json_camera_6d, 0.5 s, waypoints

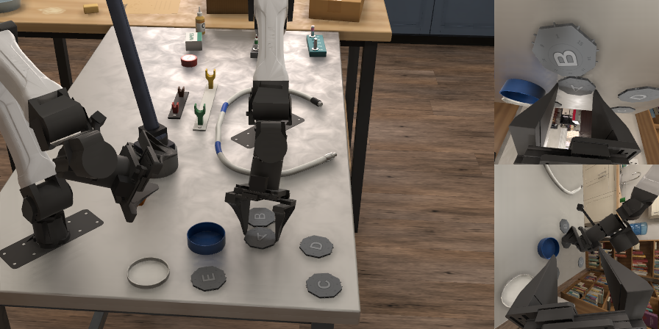R -153 8 1218, 80 20 56, 47 -79 -39, 75. L 28 130 1313, -16 99 7, 95 17 -27, 62. Camera 838, -1 -84 -54
{"right": {"position": [-0.153, 0.008, 1.218], "rotation": [-0.367, -0.575, 0.731, 0.472, -0.792, -0.387], "gripper": 0.075}, "left": {"position": [0.028, 0.130, 1.313], "rotation": [0.280, -0.020, 0.960, 0.947, 0.169, -0.273], "gripper": 0.062}}

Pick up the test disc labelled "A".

{"right": {"position": [-0.151, 0.007, 1.220], "rotation": [-0.388, -0.562, 0.731, 0.465, -0.804, -0.371], "gripper": 0.036}, "left": {"position": [0.028, 0.128, 1.314], "rotation": [0.280, -0.034, 0.959, 0.949, 0.164, -0.271], "gripper": 0.058}}
